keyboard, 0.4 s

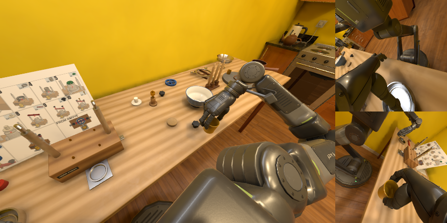R 199 372 316, 0 100 1, -90 1 -44, 46, tips 16 14 124, 23 75 126, 6 75 125, -10 43 56, -22 42 51. L -393 439 -38, 0 100 0, -100 0 4, 96, tips 15 37 106, 21 -129 107, 4 -130 108, -13 -131 105, -31 -125 83. Base. Head -42 42. Camera 495, 3 70 71, 100 -5 0

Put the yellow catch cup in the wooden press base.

R> a1 w1 x15 L> a1 f1 w1 B 34 54 -6.3
